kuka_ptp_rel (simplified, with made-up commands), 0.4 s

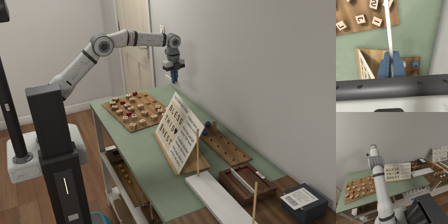R joints 89 45 58 0 77 -92, 71 -679 246, 0 -1 -100, 6 -100 0, 5. Torso joints 546. Base. Camera -1561 25 978, 82 -33 -46, -40 -92 -5

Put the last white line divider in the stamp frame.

PTP_REL {A1 4.79, A2 1.35, A3 -7.45, A4 0.32, A5 5.92, A6 -4.25}
GRIP(0.0)
